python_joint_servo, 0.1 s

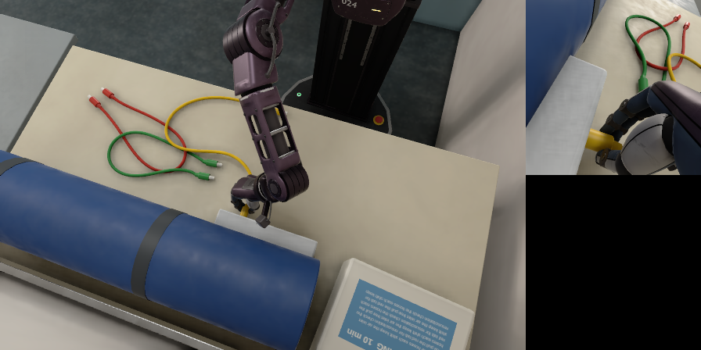R joints 97 2 -132 55 -86 81 -23, 616 -95 59, 28 8 -96, -16 -98 -13, 10, tips 11 30 104, 19 53 106, 8 51 105, -9 36 47, -18 35 43. Torso joints 652. Base. Camera 761 50 898, -27 -16 -95, -37 93 -5
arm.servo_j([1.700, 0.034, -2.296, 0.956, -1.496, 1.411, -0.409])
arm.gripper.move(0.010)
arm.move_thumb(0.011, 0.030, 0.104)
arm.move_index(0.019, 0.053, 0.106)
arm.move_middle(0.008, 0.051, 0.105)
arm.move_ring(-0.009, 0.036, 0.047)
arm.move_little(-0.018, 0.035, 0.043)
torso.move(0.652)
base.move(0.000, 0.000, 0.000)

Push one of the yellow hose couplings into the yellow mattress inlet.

arm.servo_j([1.686, -0.048, -2.388, 0.863, -1.463, 1.408, -0.432])
arm.gripper.move(0.000)
arm.move_thumb(0.016, 0.057, 0.090)
arm.move_index(0.017, 0.036, 0.099)
arm.move_middle(0.005, 0.036, 0.098)
arm.move_ring(-0.008, 0.036, 0.047)
arm.move_little(-0.018, 0.035, 0.042)
